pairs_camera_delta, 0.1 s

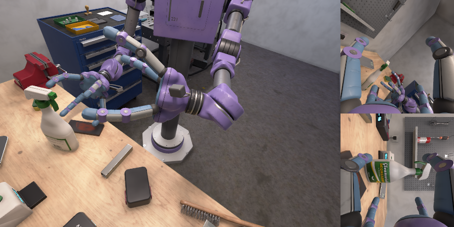R -354 -33 642, -27 65 -71, -60 -69 -41, 179, tips 0 -99 179, 100 0 179, 0 99 179, -100 0 179. L -134 -74 402, -97 -24 -7, 22 -69 -69, 195, tips 0 110 179, 110 0 179, 0 -110 179, -110 0 179. Camera 591, 11 -71 -70

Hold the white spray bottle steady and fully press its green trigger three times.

done
